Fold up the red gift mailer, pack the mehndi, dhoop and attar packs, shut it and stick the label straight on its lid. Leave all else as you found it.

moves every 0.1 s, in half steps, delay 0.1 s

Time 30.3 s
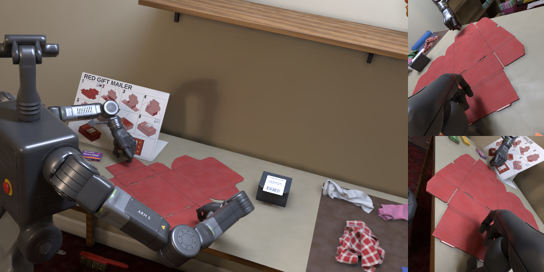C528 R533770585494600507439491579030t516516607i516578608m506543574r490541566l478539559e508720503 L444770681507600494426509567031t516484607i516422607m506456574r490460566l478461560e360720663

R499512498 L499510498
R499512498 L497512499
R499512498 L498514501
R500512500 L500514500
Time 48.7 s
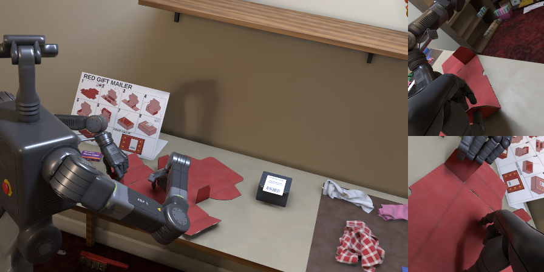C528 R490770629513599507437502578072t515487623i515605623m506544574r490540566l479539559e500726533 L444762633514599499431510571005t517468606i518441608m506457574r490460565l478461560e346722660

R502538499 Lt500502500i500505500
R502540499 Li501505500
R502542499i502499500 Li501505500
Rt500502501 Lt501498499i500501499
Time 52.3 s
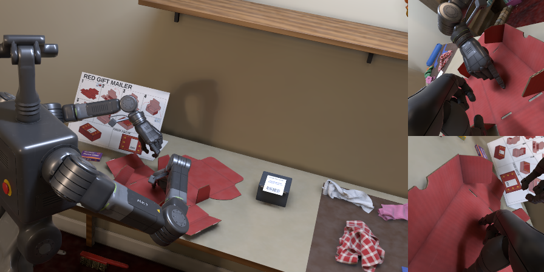C528 R490770630513599509438501579073t515488623i516607623m506544574r490540566l479539559e500727532 L479747666527596512430511571014t517474606i517433608m506456574r490460563l478460558e378716663

L582510578524496478500r500500502
L556526555517498485500r500500502l501500501
L525540525
Rt499515504 L505534508
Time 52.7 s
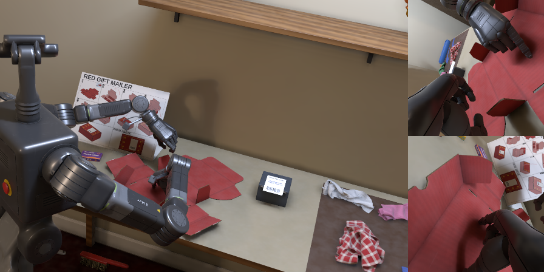C528 R490770630512599509438501579073t515488623i516607623m506544574r490540566l479539559e500727532 L491751677537590523430510571013t517473606i517433608m506457574r490460566l479460559e388716660

Ll500501501
hold
Ri504482505
Rt499515503
hold
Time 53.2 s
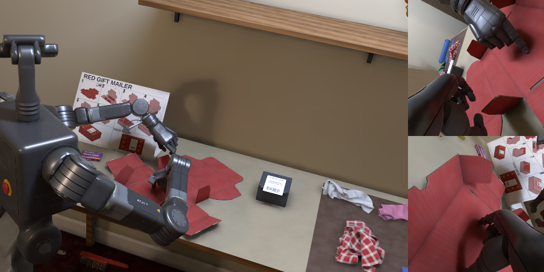C528 R490770630513599509438501579073t515488623i515607623m506544574r490540566l479539559e500727532 L491752677537590523430510571014t517473606i517433608m506457574r490460566l479461560e387717660

Rt500515503 L502506503
L503508505
hold
hold
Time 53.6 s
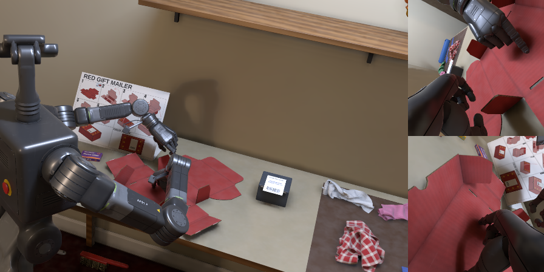C528 R490770630513599509438501579072t515488623i516607623m506544574r490540566l479539559e500727532 L491753678537590523430510571014t517473606i517433608m506457574r490460566l479461560e388717659

Rt500514503 L501508502t500499500
L501526502t500495500i500505500
L502546503
L502546503i500505500
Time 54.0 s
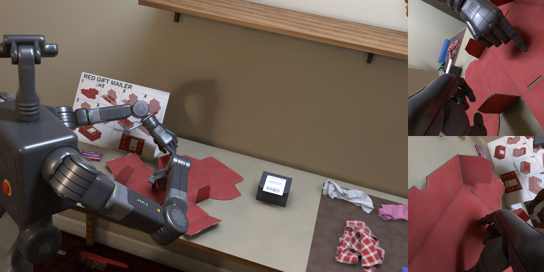C528 R490770630513599509438501579072t515488623i515607623m506544574r490540566l479539559e500727532 L491757678537590523430510571008t517469607i518436608m506457574r490460566l479461560e388719658

L499536503t500498500i501505500
L499522503i501505500
L500514500500500500500t500498500i501505500
Lt500497500i500505500
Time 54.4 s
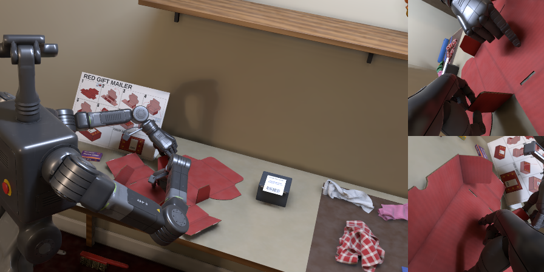C528 R490770630513599509438501579072t515488623i515607623m506544574r490540566l479539559e500727532 L492760678537590523430511571003t517467607i519442608m506457572r490460566l479461560e388720657

Rt501513504 Lt500497500i500505500
Lt500502500i500505500
Lt500500499i500501499
Lt501496497i501503497m500500498r500500498l500499498
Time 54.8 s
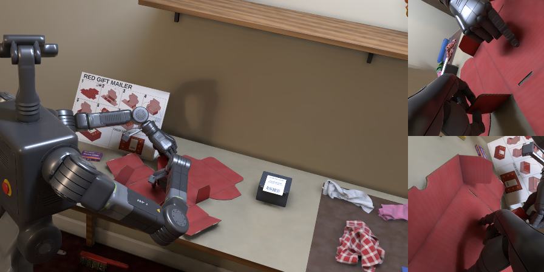C528 R490770630513599509438501579072t515489623i516607623m506544574r490540566l479539559e500727532 L491761678537590523430511571000t517467607i519447608m506457574r490460566l479461560e388720657

Lt501491495i501506495m500500497r500500497l501500497
Rt501512503 Lt502489495i502508495m500500497r500500497l501500497
Ri503483505 Lm500500497r500500497l501499497
L498498497t501488495i501508497m500500497r500500497l501500497
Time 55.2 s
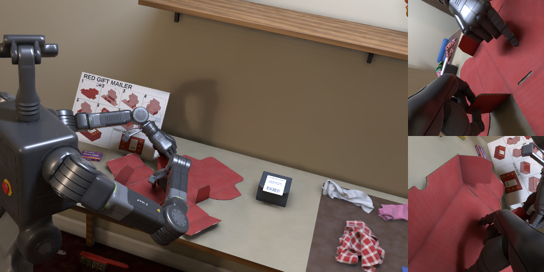C528 R490770630513599509438501579072t515488623i515606623m506544574r490540566l479539559e500727532 L491761678537590523430511571000t518464606i521450606m506455571r490460562l479460556e388720657

L492494491i500508496m500500497r500500497l500500498
Rt501512503 L484490486t501488494m500500497r500500497l500500498
Ri504483505 L478488480i501508494m500500497r500499497l500500498
L474490474m500500497l500499498
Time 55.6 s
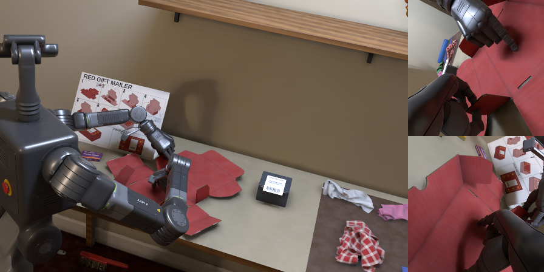C528 R490770631512599509438501578072t515488623i515606624m506544574r490540566l479539559e500727533 L489759675537590523430511571000t517464607i520450607m506455568r490460558l479460553e384721658

Rt502512503 L469492470m500500497e457502510
L464498466m500500497r500499499l500499499
L463504464
L463512464
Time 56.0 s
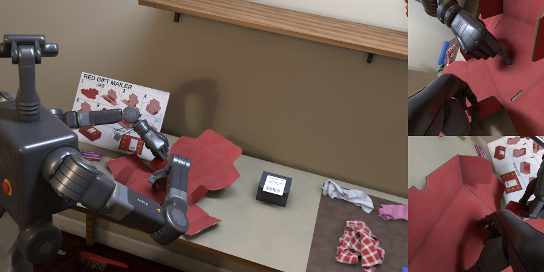C528 R490770631513599509438501578072t515488623i515606624m506544574r490540566l479539559e500727533 L482757668538590523430511571000t516463606i520449607m506454564r490459557l478459552e375722660

Ri503483505 L464518466m500500498r499499499l500499499
Rt501512503 L464526468
L468530471
L472534478
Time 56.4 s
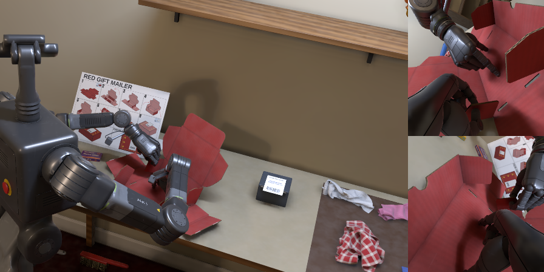C528 R489770631512599509438501578072t515488623i515605624m506544574r490540566l479539559e500727533 L475760662538590523430511571000t516463606i520449607m506454562r490458556l478458551e367725659

L478534480
Rt502511503 L484530489
R504538491 L490526492
R504526491 Lt503491495i502510492r500499500
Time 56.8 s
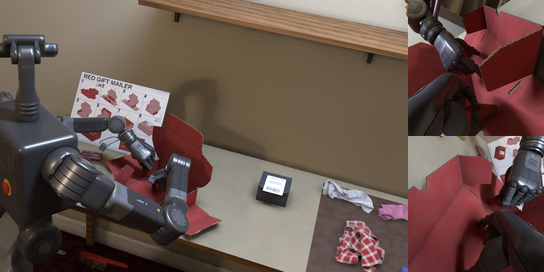C528 R489770631512599509438501578072t515488623i515605624m506544574r490540566l479539559e500727533 L472764659538590523430511571000t516463606i520449607m506454562r490458556l478458551e363727658

R501510490 L497512499
R502486492
R502458492
R501414494t500495499i502493502
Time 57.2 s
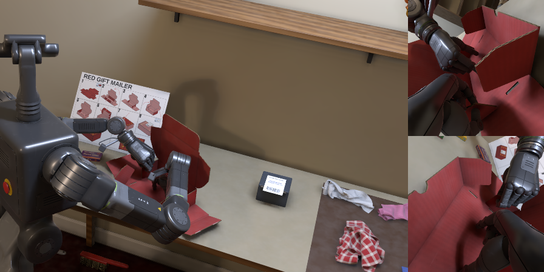C528 R490764629514599505438505578054t516498626i518590628m506544574r490540566l479539559e501725533 L472764659538590523430511571000t516463605i519449607m506454562r490457556l478458551e363727658

R498388489501500502500t499491497i498510497
R495394454511498517500t499491498i497515496
R493420413521498534500i497514496e526502394
R491440383529498543500i498509497
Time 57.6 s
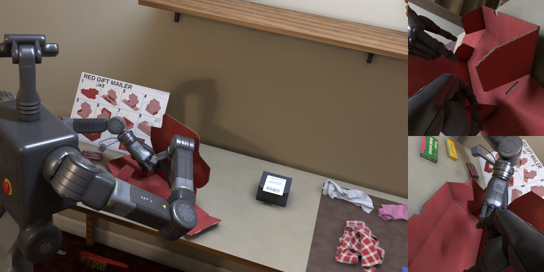C528 R488744621502599513438491578069t515489623i516602625m506544574r490540566l479539559e507720523 L472764659538590523431511571000t516463605i519449607m506454562r490457556l478458551e363727658

R487456378530496545500
R489470403525496536500i500502499
R492482434517498527500
R496494467
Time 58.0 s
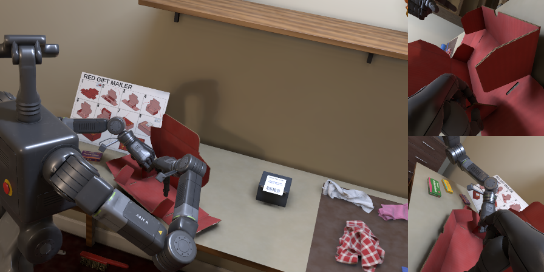C528 R485736601477592531442462572070t516488623i515602625m506544574r490540566l479539559e505724498 L472764659537590523430511571000t517463605i519449607m506454562r490457556l478458551e363727658

R498502489501500506500
hold
hold
hold
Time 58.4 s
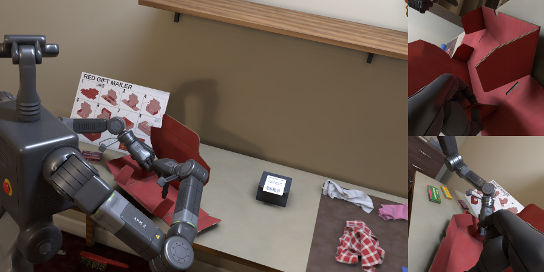C528 R485736600475591532443460572069t516488623i515601625m506544574r490540566l479539559e504724496 L472764659537590523430511571000t517463605i519449607m506454562r490457556l478458551e363727658

hold
Lt503491497
R501504502
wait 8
Rt513503501i501506498m500500505
Rt543534499i504524489m499508528r500499513l500500502
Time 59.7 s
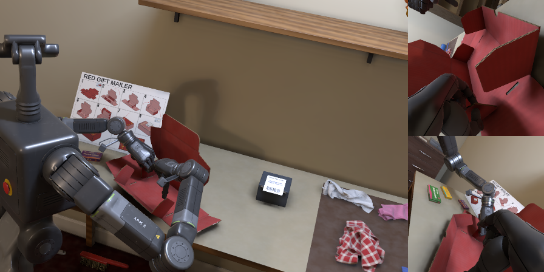C528 R485736600475591532443460572069t516488623i515601625m506544575r490540566l479539559e504724496 L472764659537590523430511571000t517463605i519449607m506454562r490457556l478458551e363727658

Rt558565483i508533481m497548550r496523546l497506526
Rt540587462i510535474m498593532r493574548l489537544
Rt496584454i507520483m500593499r492602512l476571527
Ri503508492r497573488l482572500
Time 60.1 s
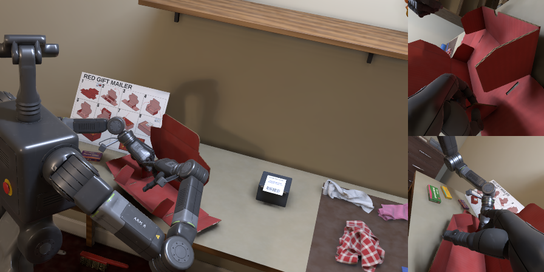C528 R485736600475591532443460572046t580565597i525638604m503615626r484588621l469558600e504724496 L472764659537590523430511571000t517463605i519449607m506454562r490457556l478458551e363727658

Rt484521487i501503496r500529484l496543485
Rt490506498i501503496m500509491r500508493l501514490
R500506500i501502498r500506494l502507493
R508524497504500502500
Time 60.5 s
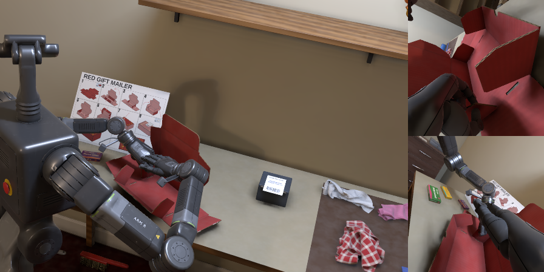C528 R485736600475591532443460572030t558602575i527644596m505651605r483641601l460618589e504724496 L472764659537590523430511571000t517463605i519449607m506454562r490457556l478458551e363727658

R517546497506500506500r500503497 Lt504492497i503511492
R527572495509498506500t499501499
R533588493510498508500
R535590492511500510500
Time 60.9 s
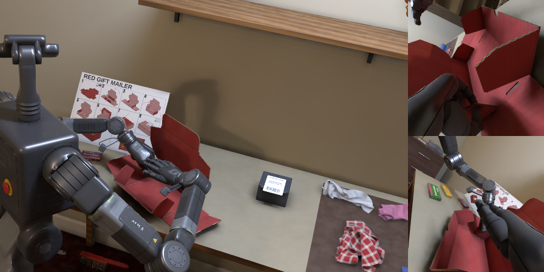C528 R489747599471589536444454569030t555604575i527644597m505653602r483645597l460622585e499730494 L472764659537590523430511571000t517463606i519449607m506454562r490457556l478458551e363727658

R532582494510500508500
R525576503507500503500
R520568513503500501500
R525548525
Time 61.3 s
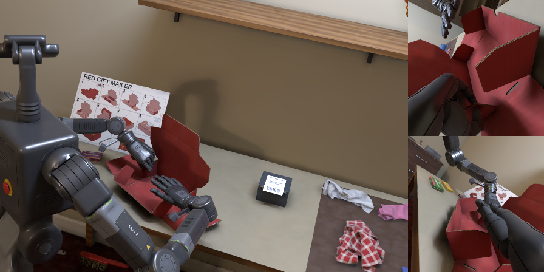C528 R495763599467585541447447566029t555604574i527644597m505653602r483645597l460622585e494736497 L472764659537590523430511571000t517463606i519449607m506454562r490457556l478458551e363727658

R533526534
R534518535496500500500
R528526530493500504500t500499502
R519532523491500508500
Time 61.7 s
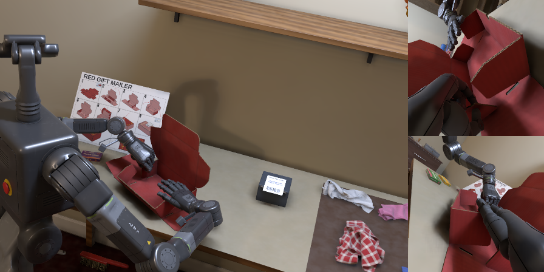C528 R502768606465585540448447566028t555605573i527644597m505653602r483645597l460623585e496736508 L472764659537590523430511571000t517463606i519449607m506454562r490457556l478458551e363727658

R511536517490498511500t501498503
R502540511491498508500
R497540502493498504500t502497503 Lt503493498i502509493
R492536495t506495503 Lt501497499i501504497
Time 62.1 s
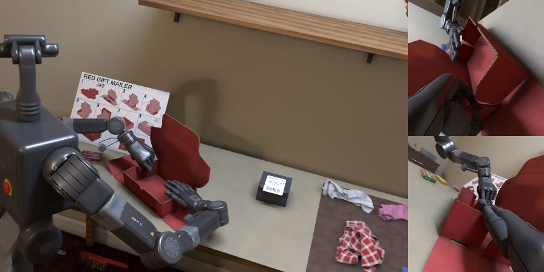C528 R504772609458584535452447569027t551606573i527644597m505653602r483645597l460623585e496735516 L472764659537590523431511571000t517463606i519449607m506454562r490457556l478458551e363727658

Rt505496503l499499501 Lt500501500i500499500
R493528493497500499500t508495504
Lt500502500i499498500
Rt509495504l498499501 L500506500t500503500i499497500
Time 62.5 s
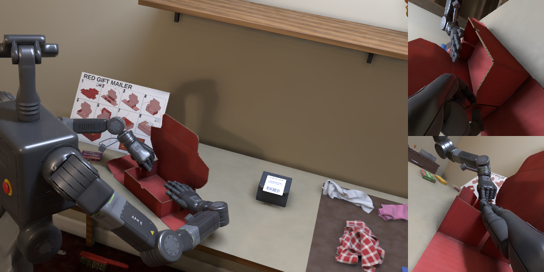C528 R504772609457583535452446569027t549606574i527644597m505653602r483645597l461623584e496735516 L472764659537590523430511571000t517465606i519447607m506454562r490457556l478458551e363727658

Rt510494504 Lt500506500i499494500m500501502r500500501l500500501
Rt510494503 Lt500511501i498487501m500502507r500501502l500502504
R493530493t511494503 Lt500508501m500503508r500502506l500501503
Lt500503501i499492501m500500509r500501504l501502505
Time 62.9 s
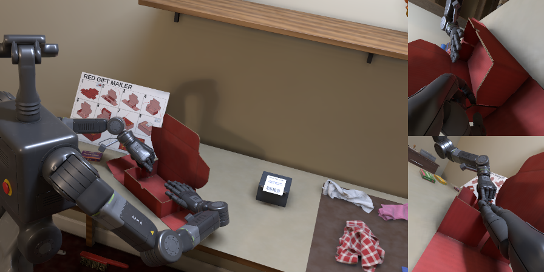C528 R504772610457583535452446570028t551605574i527644597m505653602r483645597l460623584e496735516 L472764658538590523430511571014t517475606i518435607m506457565r490459559l478460554e363727658

Rt511494503l499498503 Lm500500509l501500503
Rt512493503 L501510506i500499500m500500508r500500502l500500503
L501508506m500499509l500500502
Rt512493503 L501502506m500499510r500500502
